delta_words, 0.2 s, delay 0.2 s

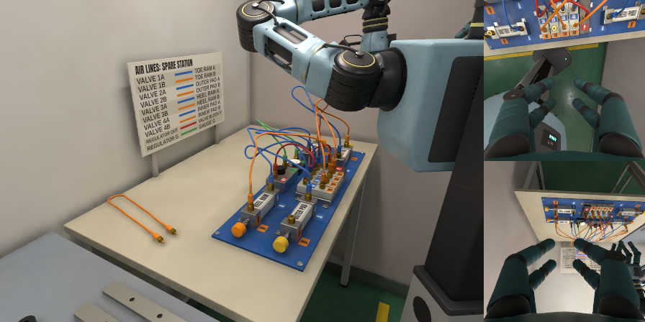R 657 34 942, -57 77 29, -45 0 -89, 26, tips 19 -21 131, 19 21 131, -19 21 131, -19 -21 131. L 353 140 811, 11 99 -9, 61 0 79, 26, tips 19 21 131, 19 -21 131, -19 -21 131, -19 21 131. Base. Camera 495, -1 40 92, 100 2 0

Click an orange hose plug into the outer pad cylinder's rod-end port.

R right 1 near 1 open 1i500500500m500499500r500500500 L right 1 near 1 open 1i500500500m500500500r500499500 B510503526
